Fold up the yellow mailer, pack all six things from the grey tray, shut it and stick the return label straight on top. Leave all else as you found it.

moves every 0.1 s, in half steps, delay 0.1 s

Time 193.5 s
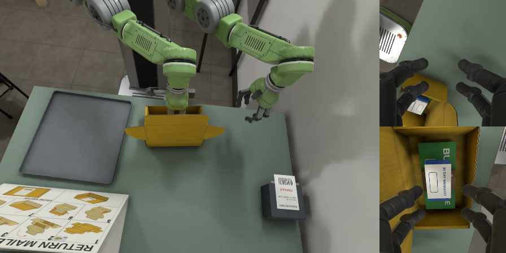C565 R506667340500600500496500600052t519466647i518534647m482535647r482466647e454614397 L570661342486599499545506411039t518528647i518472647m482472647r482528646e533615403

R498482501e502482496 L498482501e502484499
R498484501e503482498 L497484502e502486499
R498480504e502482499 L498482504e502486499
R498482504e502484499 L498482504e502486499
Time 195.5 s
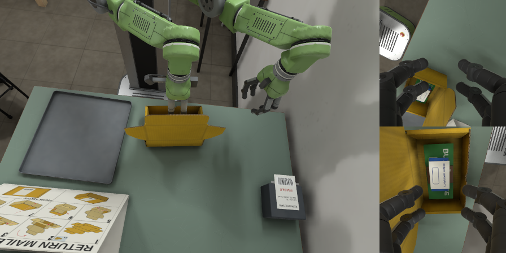C565 R506653340500600499496501600052t519466647i518534647m482535647r482466647e454601396 L570648342486599499545506411039t518528647i518472647m482472647r482528646e533602403

hold
R475502505498502497500t500503500i500498500m500497500r500503500 L493510500497508502500t500497500i500503500m500502500r500498500
R450504508497506495500t500508500i500492500m500492500r500508500 L486524497493518507500t500495500i500506500m500505500r500495500
R425506515494512492500t500512500i500488500m500487500r500513500 L478536493488528511500t500495500
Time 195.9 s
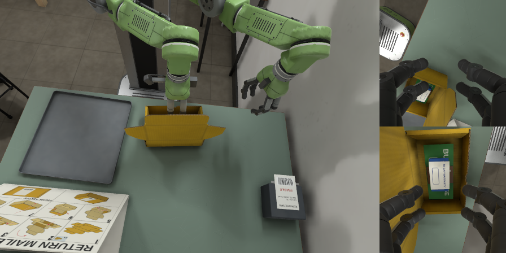C565 R504653340500600499497501600051t519467647i518534647m482534647r482466647e452602397 L569649342485599499543505410038t518527647i518473647m482472647r482528646e533602403

R411506515493514490500t500508500i500488500m500488500r500511500 L475542488485534513500t500495500i500505500m500505500r500496500
R401510514495514489500t500509497i500487496m500487496r500514496 L471546471486536515500t500499500i500501500m500501500r500499500
R399512511495512489500t500502500i500498500m500498500r500503500 L470546453488534515500t500493498i500511497m500510498r500490498
R399516504497508488500t500505499i500493498m500493498r500507498e463520523 L472538437495526513500t500499500i500501500m500502500r500498500e519516446
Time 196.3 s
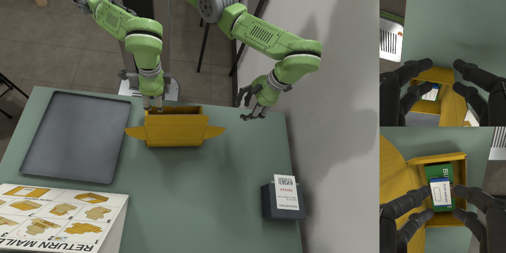C565 R484655342509599493508506600022t519480645i518518645m482518645r482482645e434614409 L563659337473596495517499401026t518521647i518479647m482478646r482523646e535608400

R399516494498500487500t500513496i500482494m500481493r500518493 L475528432500516510500t500495499i500506499m500506499r500495499
R399518484498492487500t500499501i500501501m500502501r500497501 L481518440502510506500t500502501i500496501m500498501r500502501
R401518475500486486500 L484510455499506503500
R409520463503482483500i500511504 L490502478498502501500
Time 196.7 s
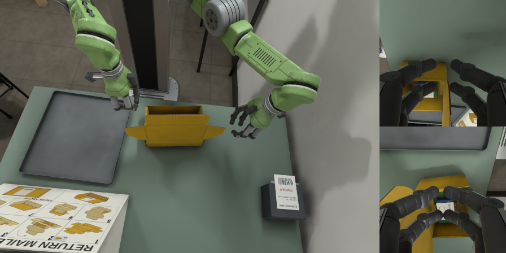C565 R466658340518598491508507599005t519487644i518509643m482508643r482492643e424618413 L559665324466594499505501400018t518517646i518484646m482483646r482518646e538608390

R423520448503484483500
R458520432505488487500
R490520422507494488500
R510516430506498491500 L500500500
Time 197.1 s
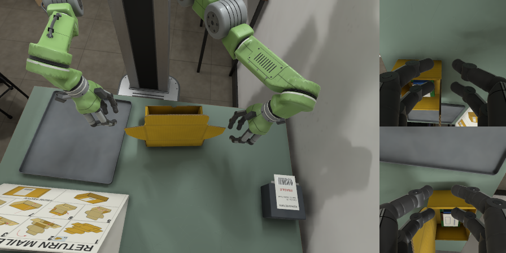C565 R452663329530595497497504600024t519480647i518520647m482520647r482480647e417619405 L558665322466594499504500400024t518520647i518480646m482481647r482520646e539608388

R513510448504500495500
R508502473
Re503504486
hold
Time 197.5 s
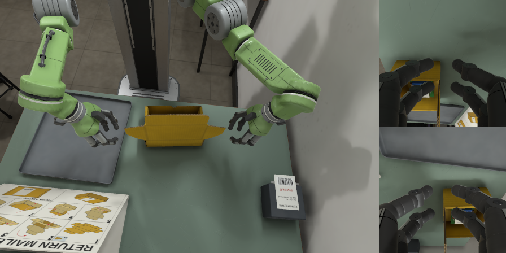C565 R454666317534594502495499600024t519480647i518520647m482520647r482480647e418615392 L559666321466594499505500400024t518520647i518480646m482481647r482520646e539608388

R499498506499500498500
hold
hold
hold
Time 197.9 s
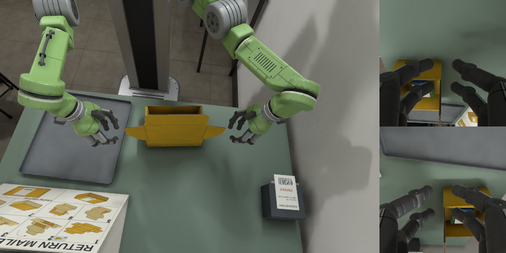C565 R454666317535594502496500600024t519480647i518520647m482520647r482480647e418615392 L558665321466594499505500400024t518520647i518480646m482481647r482520646e539608388

hold
R517498503501500502500t500501500i500499500m500499500r500501500e510484493 L481496504499504498500t500499500i500501500r500499500
R537498504e519482489 L463496503497506499500
R544498504e522488490 L455498502498506501500
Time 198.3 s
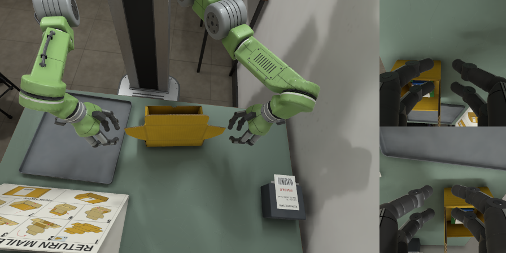C565 R457666317534594502495499600023t519480647i518519647m482520647r482480647e420613391 L556665321466594499503500400023t518519647i518480646m482481647r482519646e536608389

R542500505e520496491 L453500503
R543496502500502500500e520494491 L453498503
R543498502e520496491 L455498502
R541498503 L456498503
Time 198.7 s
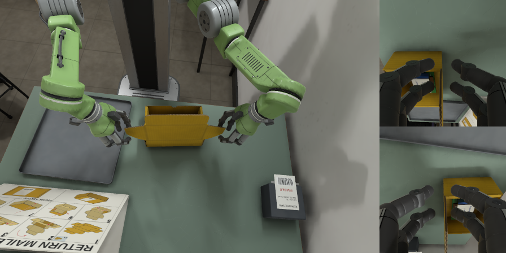C565 R466666317534594503496498600022t519481647i518519647m482519647r482481647e425612390 L547666321466594499501499400022t518519647i518481646m482481647r482519646e532610390

R537498504 L459498504500500500500
R522498504 L475496502
L491498504
hold
